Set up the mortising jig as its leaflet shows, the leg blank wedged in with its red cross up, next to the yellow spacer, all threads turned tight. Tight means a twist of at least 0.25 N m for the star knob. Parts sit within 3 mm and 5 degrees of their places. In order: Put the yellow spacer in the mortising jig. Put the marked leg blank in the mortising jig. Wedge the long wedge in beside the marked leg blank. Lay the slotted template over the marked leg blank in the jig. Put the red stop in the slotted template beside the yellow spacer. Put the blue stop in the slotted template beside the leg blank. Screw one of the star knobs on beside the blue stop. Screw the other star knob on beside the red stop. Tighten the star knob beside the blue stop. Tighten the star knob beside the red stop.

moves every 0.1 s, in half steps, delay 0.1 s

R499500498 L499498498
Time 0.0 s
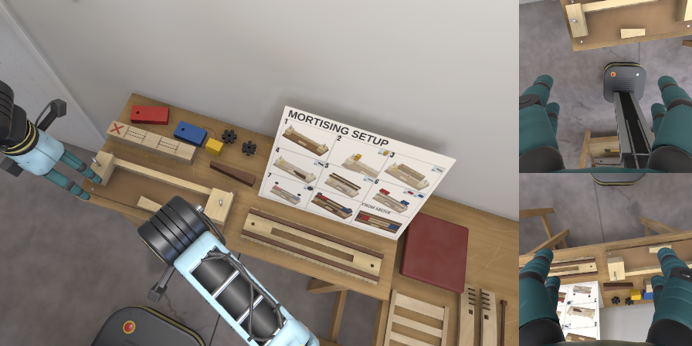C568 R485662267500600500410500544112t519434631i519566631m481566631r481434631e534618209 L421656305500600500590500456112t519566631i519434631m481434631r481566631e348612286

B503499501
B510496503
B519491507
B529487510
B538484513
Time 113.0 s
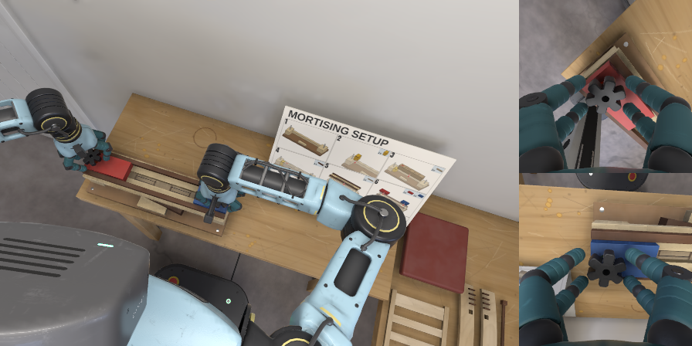C568 R495706308500600501401499513044t519470631i519530631m481530631r481470631e565644276 L412707334500600500580500561043t518529631i519470631m481470631r481530631e351633293

R501498497501344497500 L501498497500344500500
R501498497502344499500e500484506 L501498497500344500500e501498504
R501498497500344500500e496476508 L501498497500344500500
R501500497500344500500 L501498497500344500500
R501500497500346500500t500506500i500494500m500494500r500506500 L501500497500346500500t500494500i500505500m500506500r500494500
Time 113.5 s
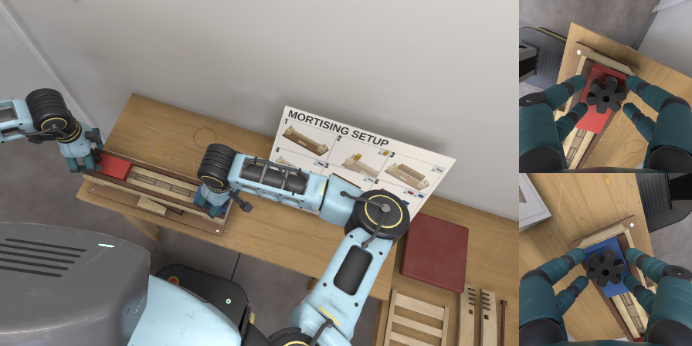C568 R495706308500600500445500417044t519470631i519530631m481530631r481470631e565640278 L412706335500600501481499598043t518529631i519470631m481470631r481530631e351633293

R501498497502358499500t500512500i500488500m500488500r500512500 L501500497500358500500t500488500i500511500m500512500r500488500
R501498497502378499500 L501498497499378498500t500494500i500506500m500506500r500494500
R501498497502420499500t500504499i500493499m500494499r500506499 L501498497499420498500t500497499i500506499m500506499r500494499
R501498497500458500500t499507496i500487495m500487495r500514495 L501498497500458500500t500493496i500513495m500512495r500487495
Rt499513494i500479491m500478491r500523491 Lt500487495i500522492m500521492r500478491
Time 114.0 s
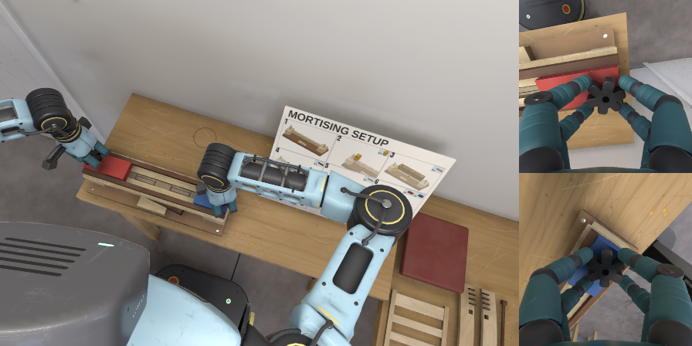C568 R495706308500600500535500406027t519479632i519521632m481523631r481477632e565637278 L412707335500600500409500542029t518522631i519477631m481478631r481523631e351633293

R501498497t499509497i500487495m500485495r500516494 Lt500494498i500514496m500511496r500486495
Rt500508497i500493497m500483494r500516494 L501496496i500513495m500507497r500486495
Ri500496498m500484494r500515494
R503498495502520499500 L501496496500518500500
R503498495502552499500i500494498m500483494 L501496496500552500500
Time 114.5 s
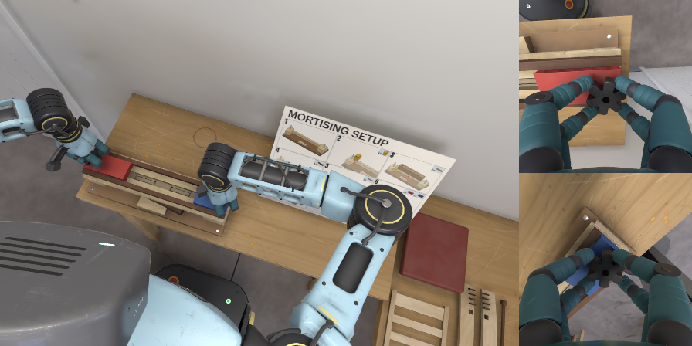C568 R495706308499600500541500409019t519480630i519515629m481522631r481479630e565637279 L412707335500600500407500536022t519517629i519479630m481484629r481522631e351633293

R503498495502592499500t499507498i500495499m500484495r500513496e498502501 L501496496500592500500m500506498
R503498497500624500500t499509497i500493497m500482493r500515494 L501496497500624500500t500497499i500515495m500508497r500484494
R503498497500644500500t499510496i500490496m500480492r500518493 L501496497502644499500t500495498i500517494m500510496r500482493
R503498495501654502500t499512496i500488495m500478491r500520492 L501496497502652499500t500494498i500519493m500512495r500479492
R503498495501656502500 L501496497502656499500t500493497i500521492m500513494r500478491
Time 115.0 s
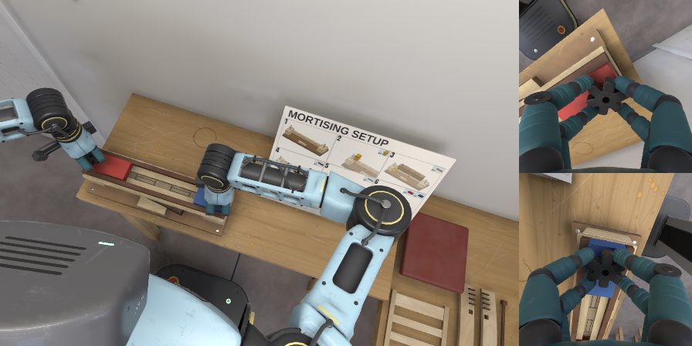C568 R495706308500600500480500402019t520480630i519515629m481522630r481480630e565638278 L412707335500600500445500584022t519517629i519479630m481485629r481522630e351633293

R503498495501656502500 L501496497501656502500
R503498495500656500500e501518496 L501496497501656502500t500494498
R503498495500656500500 L501496497503656501500
R503498495500656500500 L501496497502656499500m500513495
R503498495500656500500r500512495 L503496497502656499500
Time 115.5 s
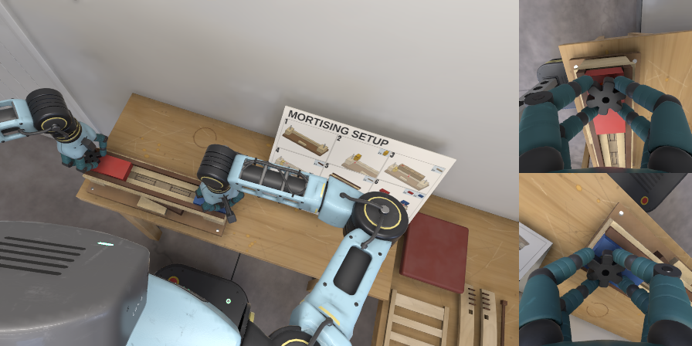C568 R495707308500600501403500475018t520481630i519515629m481521630r481485629e565643277 L412707335500600500551500586021t519516628i519479630m481485628r481521630e351633293

R503498495501658502500e497518497 L503496497500656500500
R503498495501658502500 L503496497501656502500
R503498495501656502500 L503496497501656502500
R503498495501656502500 L503496497500658500500
R501498496501656502500 L503496497500658500500
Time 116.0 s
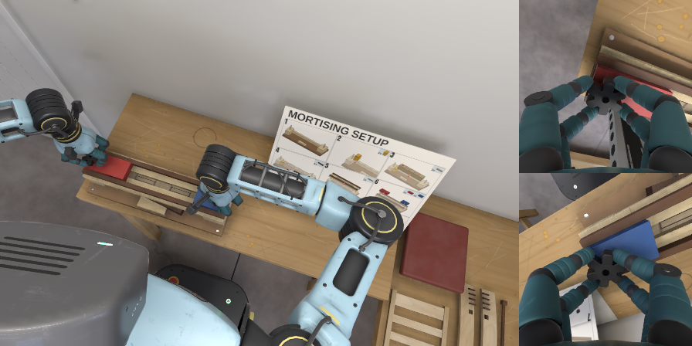C568 R495707308500600501435500576018t520481630i519515629m481521630r481485629e565647276 L412707335500600500600500493021t519516628i519479630m481485629r481521630e351633293

R503498495501656502500e496520495 L503496497500658500500e501494502
R501498497501656502500 L503496497502656499500
R503498497500656500500 L503496497500656500500
R503498497500658500500t499506498i500494498m500489496r500506498 L503496495500656500500t500497499i500511496m500507497r500489496
R503498497501658502500t500501500i500501500m500501500r500501500 L503496495500656500500t500499500i500499500m500499500r500499500
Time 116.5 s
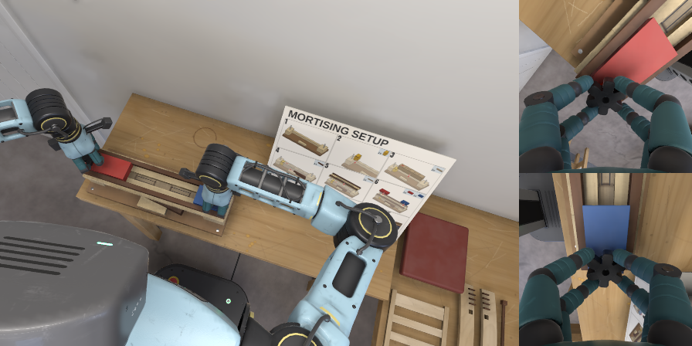C568 R495707308500600500540499592018t520481630i519515629m481521630r481485629e564652274 L412707335500600500537500407021t519516628i519479630m481485629r481521630e351633293

R503498497501648502500t500498500i500502500m500502500r500498500 L503496495500648500500t500502500i500498500m500498500r500502500
R503498497503634501500t500496500i500504500m500504500r500496500 L503496497500634500500t500504500i500496500m500496500r500504500
Rt499492500i500511501m500507500r500490501 L503498497501586502500t500510501i500494500m500490501r500507500
R501498497502512499500t499492500i500514501m500508500r500488501 L501498497500516500500t500512502i500493500m500487501r500508500
R501500496500442500500t498494501i500514502m500504501r500487502 L501500497500446500500i500497501m500486502r500504501
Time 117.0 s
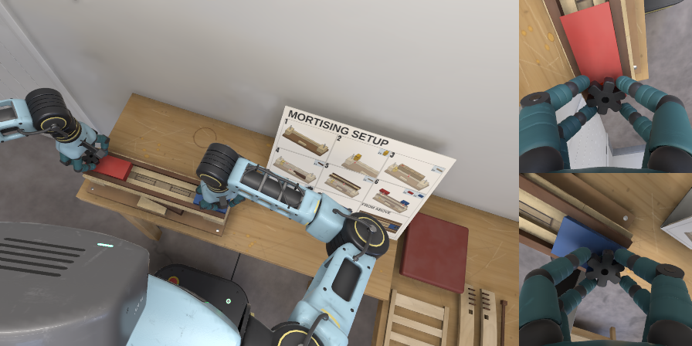C568 R495706308500600500599500517028t520475630i519519629m481526630r481480629e563659272 L412707335500600500442500418030t519520629i519474630m481481629r481526631e351633293

R501500497500392500500t499498501i500508501r500492501e506470513 L501498497500400500500
R499500498500368500500i500502501r500498501 L501498497500376500500t500501501m500498501
R502498499500358500500i500499500r500501500 L501498497500366500500r500499500
R501498497500356500500 L501498497500364500500m500502500
R503498497500356500500 L501498497500362500500
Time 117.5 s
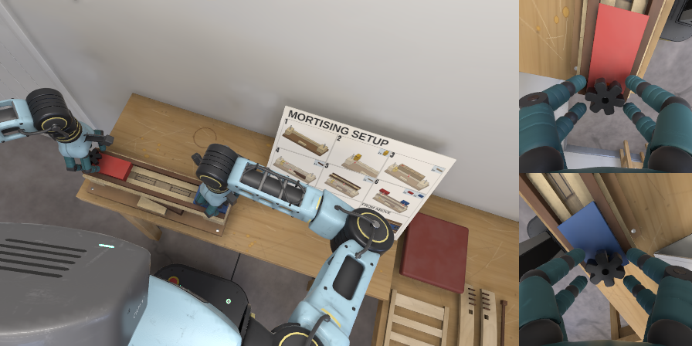C568 R495707308500600500568500574045t519470631i519531631m481530631r481470631e564655274 L412707335500600500499500400042t519529631i519471631m481469631r481530631e351633293

R501498497500356500500 L501498497500364500500
R501498497499356498500e504468511 L499498498500364500500
R501498497499362498500t500512500i500488500m500488500r500512500 L499498498500370500500t500489500i500511500m500511500r500488500
R501498497500376500500 L499498496500382500500m500512500
R501498497500406500500t500505500i500495500m500495500r500505500 L501498497502410499500t500498500i500504500m500505500r500495500
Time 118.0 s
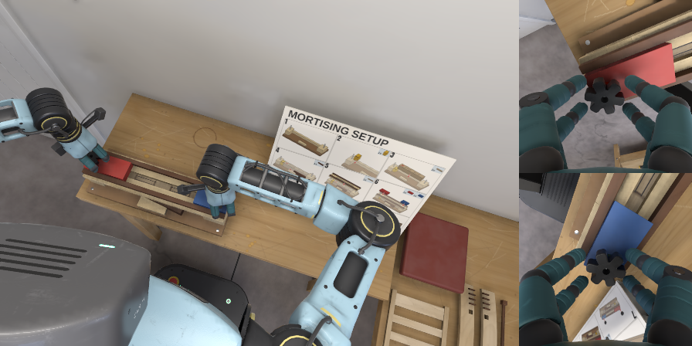C568 R495707308501600501472500596039t519473631i519528631m481528631r481472631e565649275 L412707335500600500582500443038t519527631i519473631m481472631r481527631e351633293

R501500497500444500500t500503498i500493498m500493497r500506498 L501498497502448499500t500496498i500507498m500506498r500494498
Rt500509496i500484494m500484493r500514494 Lt500489496i500516494m500515495r500486495
Ri500483494m500483493r500515494 L501498497500494500500i500517494m500516494r500485494
Rm500485495r500514495 Li500513495m500515495
Lt499487496i500510497m500518494r500490497
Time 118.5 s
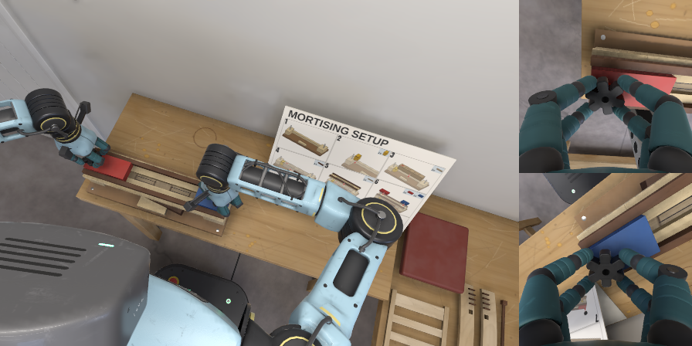C568 R495707308500600501435500576027t519479630i519522630m481521630r481479630e565647276 L412707335501600500598500480020t520521630i519484629m481478630r481516629e350633292

R501498496500506500500t499510497i500481494m500482494r500517494 L503496497501504502500r500491497
R503498495500532500500t499512496i500479492m500480492r500520492 L503496497501530502500t499488496i500509497m500517494r500492497
R503498495500566500500t499510497i500482494m500482494r500517494 L501496497500562500500r500492497
R503498495500602500500t499511496i500480492m500481492r500520492 L501496497500596500500
R501498496500628500500i500478492m500485493r500520492 L501496497500618500500
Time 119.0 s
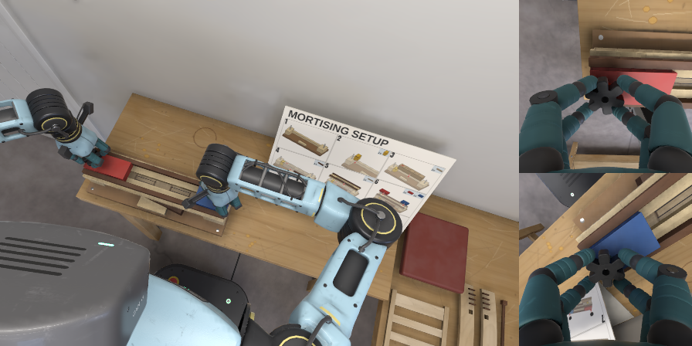C568 R495707308500600500447500585024t519482630i519522630m481515629r481480630e565648276 L412707335500600500594500467020t519520630i519484630m481478630r481515629e351633293

R501498496500642500500e498524492 L501496497500630500500t499487496i500512496m500520493r500490497
R501498496500646500500 L501496497500636500500t499485494i500514494m500522491r500488495
R501498496500648500500 L501496497500636500500t499484494i500516493m500525490r500485494
R503498495502648499500i500479492 L503496497500636500500t499488496i500512495m500519493r500489496
R503498495502648499500t499505498i500485495m500492497r500513495e495526491 L503496497501636502500t500496499i500504499m500506498r500496499
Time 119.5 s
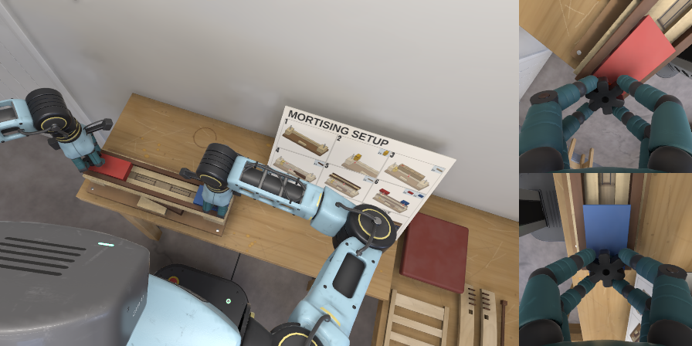C568 R495707308500600500539500592024t519482629i519522630m481515629r481480630e564653274 L412707335500600500533500406019t519520630i519485629m481479630r481515629e351633293

R503498495500644500500t499496501i500498499m500505501r500501500 L503496497501636502500t500501500i500499500m500499500r500501500
R503498495500632500500t499490502i500506501m500514503r500492501 L503498497501624502500t500503500i500496500m500497500r500503500
R501498496500610500500t499489502i500508501m500515502r500490501 L503498497498602501500t500505500i500495500m500495500r500505500
R501498496500546500500t500490501i500508501m500513502r500490501 L501498496498538501500t499509500i500487500m500491500r500513500
R499500498500476500500t500496500i500504500m500505500r500495500 L499498498500470500500t499507500i500487501m500492500r500513500
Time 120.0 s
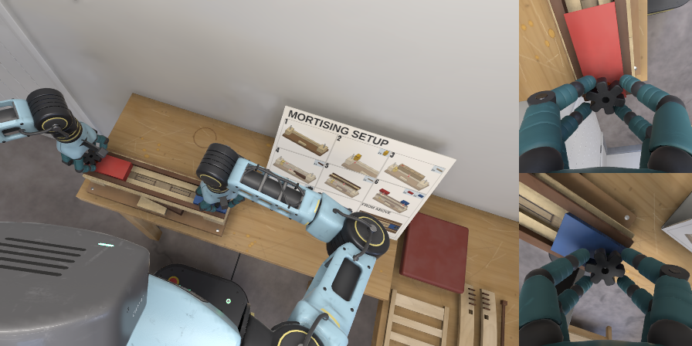C568 R495707308500600500598500519037t518473631i519526631m481525631r481474631e563659272 L412707335500600500446500416027t520524631i519481630m481475631r481519630e351634293

R500500500500414500500t500500499i500501500r500499500e505478509 L499500498500410500500t499503500i500491501m500497500
R500500500502380499500t500501500 L502498499502376499500i500497501r500503501
R501498497502364499500t500501500 L501498497502360499500
R503498497500358500500 L501498497503354501500
R503498497500358500500e508468510 L501498496500354500500r500499500
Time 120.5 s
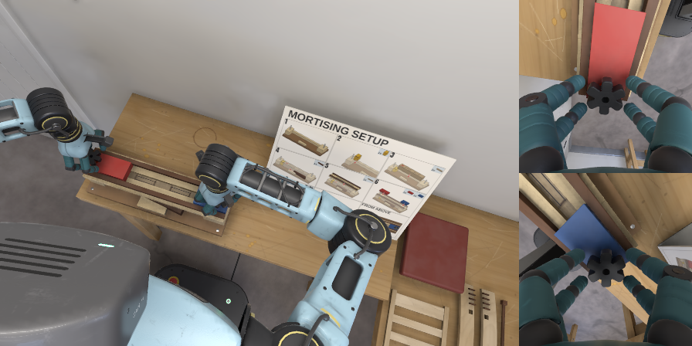C568 R495707308500600500578500562044t518470631i519530631m481530631r481470631e563656273 L412707335500600500495500400044t518530631i519470631m481469631r481531631e351634293

R501500497500358500500 L501498497500352500500
R501498497500358500500 L501498497502352499500
R501498497500358500500 L501498497502352499500
R501498497498358501500 L501498497502354499500
R501498497500358500500e502476508 L501498497500354500500
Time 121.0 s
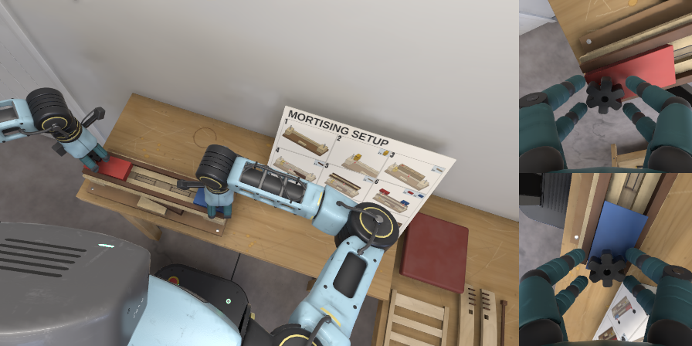C568 R495707308500600501488499599044t518470631i519530631m481530631r481470631e565651275 L412707335500600500585500447043t518530631i519470631m481470631r481530631e351634293

R502500499500358500500 L501498497500354500500
R502500499500356500500 L501498497500352500500
R501500497500358500500 L501498497501352502500
R501498497500358500500e501472508 L501498497501352502500
R501498497500358500500 L501498497502354499500
